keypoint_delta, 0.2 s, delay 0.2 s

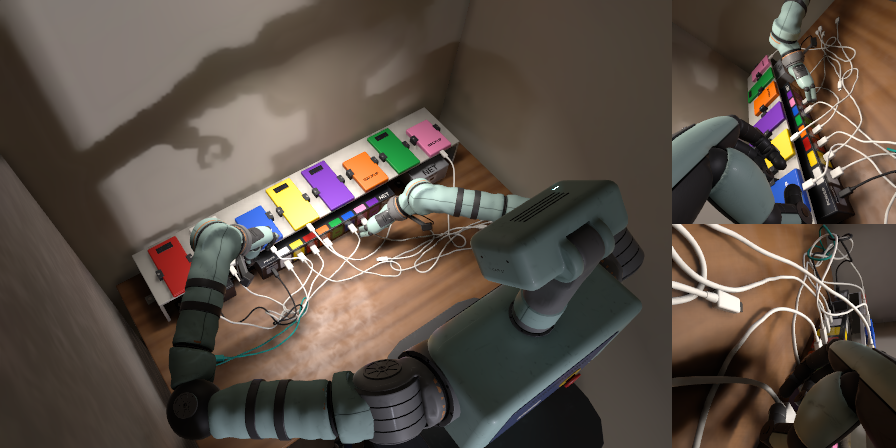R 117 1251 791, -27 88 39, -83 0 -56, 2, tips 15 29 90, 15 50 92, 5 36 62. L -134 1031 585, -6 100 6, -66 0 -75, 9, tips 15 -24 90, 14 -55 92, 5 -36 62. Base. Camera 2074, 2 84 54, 100 -2 0

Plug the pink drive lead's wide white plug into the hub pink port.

R498498503t500496500i501492499m500500500 L500500500503500503497500496t500500500i500500500m500500500
